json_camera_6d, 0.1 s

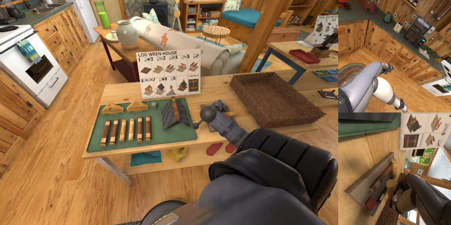R 301 11 704, 81 35 48, -13 -69 72, 11, tips 15 29 124, 15 65 125, 7 45 63, -10 42 56, -22 42 51. L -577 65 102, -46 -29 84, 74 -65 18, 96, tips 15 12 123, 21 -106 124, 4 -106 125, -13 -107 122, -28 -104 102. Base. Head -36 48. Camera 622, -1 -65 -76
{"right": {"position": [0.301, 0.011, 0.704], "rotation": [-0.575, 0.641, 0.509, -0.130, -0.685, 0.716], "gripper": 0.011, "thumb": [0.015, 0.029, 0.124], "index": [0.015, 0.065, 0.125], "middle": [0.007, 0.045, 0.063], "ring": [-0.010, 0.042, 0.056], "little": [-0.022, 0.042, 0.051]}, "left": {"position": [-0.577, 0.065, 0.102], "rotation": [-0.494, -0.705, -0.509, 0.739, -0.649, 0.181], "gripper": 0.096, "thumb": [0.015, 0.012, 0.123], "index": [0.021, -0.106, 0.124], "middle": [0.004, -0.106, 0.125], "ring": [-0.013, -0.107, 0.122], "little": [-0.028, -0.104, 0.102]}, "base": [0.000, 0.000, 0.000], "head": [-0.623, 0.839]}

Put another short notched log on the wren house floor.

{"right": {"position": [0.306, 0.022, 0.717], "rotation": [-0.567, 0.641, 0.517, -0.126, -0.687, 0.715], "gripper": 0.000, "thumb": [0.016, 0.043, 0.119], "index": [0.017, 0.049, 0.120], "middle": [0.007, 0.045, 0.063], "ring": [-0.010, 0.042, 0.056], "little": [-0.022, 0.042, 0.051]}, "left": {"position": [-0.578, 0.065, 0.102], "rotation": [-0.494, -0.705, -0.508, 0.738, -0.649, 0.183], "gripper": 0.096, "thumb": [0.015, 0.012, 0.123], "index": [0.021, -0.106, 0.124], "middle": [0.004, -0.106, 0.125], "ring": [-0.013, -0.107, 0.122], "little": [-0.028, -0.104, 0.102]}, "base": [0.000, 0.000, 0.000], "head": [-0.623, 0.839]}
